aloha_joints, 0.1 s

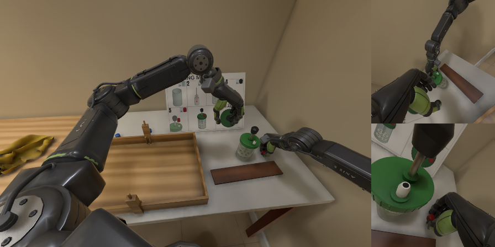R joints 81 31 -93 82 -120 51 -140, 607 -98 17, 0 0 -100, 93 37 0, 13, tips 15 32 124, 21 61 125, 4 57 126, -13 59 122, -27 62 109. L joints 87 40 -65 99 95 -77 -5, 482 86 222, -1 0 -100, -42 91 0, 32, tips 15 -23 124, 21 -70 125, 4 -70 125, -12 -71 122, -28 -73 109. Torso joints 348. Base. Head 28 41. Camera 98 40 525, 67 36 -66, 47 -88 0
[1.524, 0.693, -1.133, 1.732, 1.663, -1.338, -0.088, 0.33, 0.015, -0.023, 0.124, 0.021, -0.070, 0.125, 0.004, -0.070, 0.125, -0.012, -0.071, 0.122, -0.028, -0.073, 0.109, 1.414, 0.542, -1.625, 1.432, -2.088, 0.883, -2.442, 0.13, 0.015, 0.032, 0.124, 0.021, 0.061, 0.125, 0.004, 0.057, 0.126, -0.013, 0.059, 0.122, -0.027, 0.062, 0.109, 0.348, 0.000, 0.000, 0.000, 0.489, 0.713]

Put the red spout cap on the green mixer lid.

[1.507, 0.827, -1.097, 1.835, 1.724, -1.360, -0.110, 0.33, 0.015, -0.023, 0.124, 0.021, -0.070, 0.125, 0.004, -0.070, 0.125, -0.013, -0.071, 0.122, -0.028, -0.073, 0.109, 1.414, 0.541, -1.625, 1.432, -2.088, 0.884, -2.443, 0.00, 0.015, 0.033, 0.124, 0.021, 0.056, 0.125, 0.004, 0.053, 0.125, -0.013, 0.053, 0.122, -0.027, 0.057, 0.109, 0.348, 0.000, 0.000, 0.000, 0.486, 0.712]
